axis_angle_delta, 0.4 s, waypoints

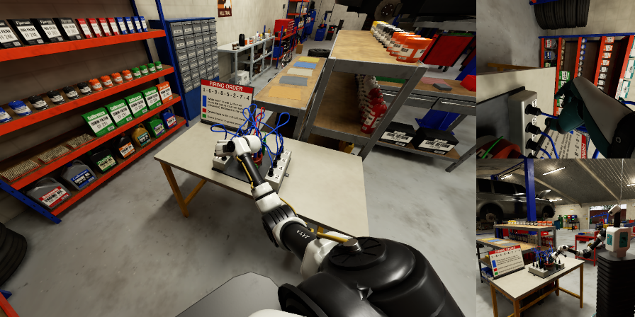R 658 -304 177, 67 -30 -68, 39 92 -2, 29, tips 15 16 124, 15 78 125, 6 43 75, -10 40 66, -21 39 60. Base. Head -30 42. Camera 66 -46 725, 64 -37 -67, -50 -87 0

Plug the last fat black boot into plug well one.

position: -7.5 1.9 4.0; rotation: -0.08 -0.21 -0.97 14.5; gripper: 3.2; thumb: 0.0 -0.2 0.0; index: 0.0 0.2 0.0; middle: 0.0 0.0 -0.1; ring: 0.0 0.0 -0.1; little: 0.0 0.0 0.0
base: 0.0 0.0 0.0
